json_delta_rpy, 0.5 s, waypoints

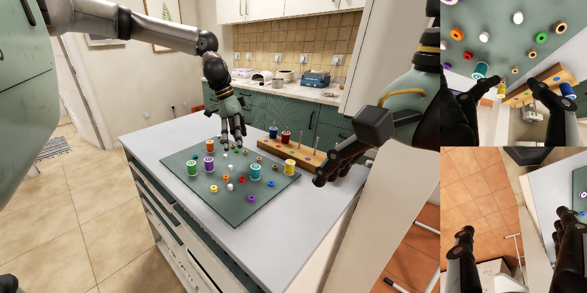R 446 -190 244, 0 0 -100, 0 100 0, 126, tips 0 -75 145, 23 74 147, 0 74 147, -23 74 147. L 540 278 111, 25 -26 -93, 71 71 -1, 42, tips 0 31 145, 23 -102 129, 0 -29 146, -23 -102 129. Base. Camera 211 -253 422, 36 79 -49, 90 -44 -5

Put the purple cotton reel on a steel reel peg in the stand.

{"right": {"position": {"x": -0.4, "y": 0.2, "z": 0.1}}, "left": {"position": {"x": -124.0, "y": 7.6, "z": -30.1}, "rotation": {"roll": 0.5, "pitch": 0.0, "yaw": 0.0}, "thumb": {"thumb_x": 0.0, "thumb_y": 0.8, "thumb_z": -0.1}, "index": {"index_x": 0.0, "index_y": 0.5, "index_z": 0.4}, "middle": {"middle_x": 0.0, "middle_y": -0.1, "middle_z": -0.1}, "ring": {"ring_x": 0.0, "ring_y": 0.6, "ring_z": 0.6}}, "base": {"forward": 0.1, "left": -0.1, "turn_left": 0.0}}
